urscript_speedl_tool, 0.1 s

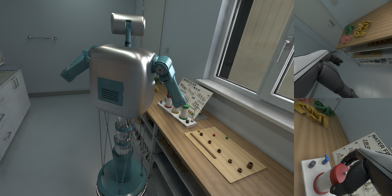R 270 589 1337, 2 100 -1, 44 0 90, 67, tips 15 5 124, 23 87 126, 6 88 126. L -442 460 1457, 0 100 0, -38 0 -92, 96, tips 15 12 123, 21 -106 124, 4 -106 125. Base. Camera 741, 4 43 90, 100 -8 0

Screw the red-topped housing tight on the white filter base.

speedl(in_tool([0.000, -0.007, 0.002, -0.01, -0.01, -2.14]), a=5) # right
rq_move(79) # right
set_thumb([0.000, 0.000, 0.000]) # right
set_index([0.000, 0.000, 0.000]) # right
set_middle([0.000, 0.000, 0.000]) # right
speedl(in_tool([0.000, 0.000, 0.000, 0.00, 0.00, 0.00]), a=5) # left
rq_move(0) # left
set_thumb([0.000, 0.000, 0.000]) # left
set_index([0.000, 0.000, 0.000]) # left
set_middle([0.000, 0.000, 0.000]) # left
set_base([0.000, 0.000, 0.00])
